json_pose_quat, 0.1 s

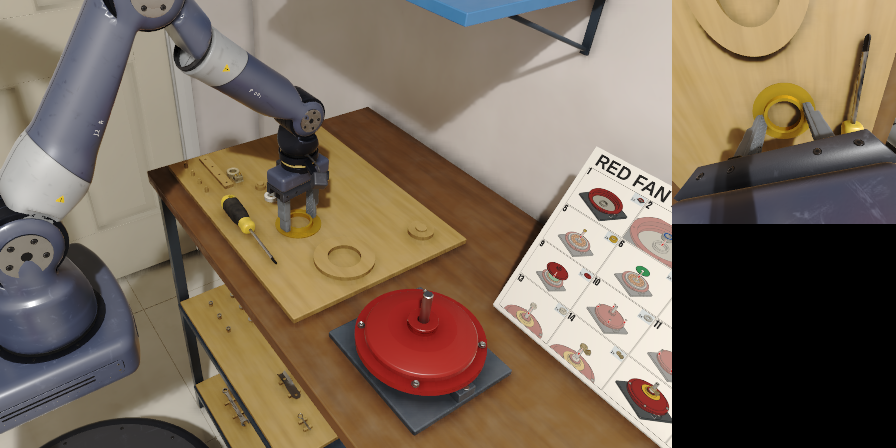R 518 20 28, 0 1 -100, -99 -16 0, 55. Base. Camera 52 -738 715, 46 63 -62, 82 -57 3
{"arm": {"position": [0.518, 0.020, 0.028], "rotation": [0.001, -0.763, 0.646, 0.004], "gripper": 0.055}, "base": [0.000, 0.000, 0.000]}

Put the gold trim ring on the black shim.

{"arm": {"position": [0.518, 0.020, 0.027], "gripper": 0.047}}
